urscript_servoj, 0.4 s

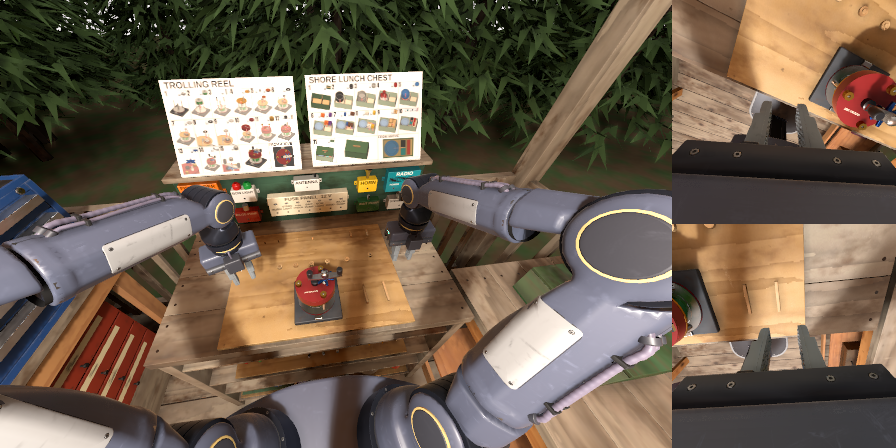R joints -11 13 -9 104 -20 65 11, 415 -248 214, 0 0 -100, 0 -100 0, 31. L joints -4 11 15 107 -23 71 48, 385 172 243, 0 0 -100, 34 -94 0, 28. Torso joints 566. Base. Camera 53 -11 723, 71 -10 -70, -14 -99 0
servoj([-0.1881, 0.2332, -0.1579, 1.8171, -0.3511, 1.1317, 0.1927]) # right
rq_move(184) # right
servoj([-0.0747, 0.1879, 0.2544, 1.8700, -0.4024, 1.2322, 0.8405]) # left
rq_move(190) # left
set_torso([0.566])
set_base([0.000, 0.000, 0.0000])

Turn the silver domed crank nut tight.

halt
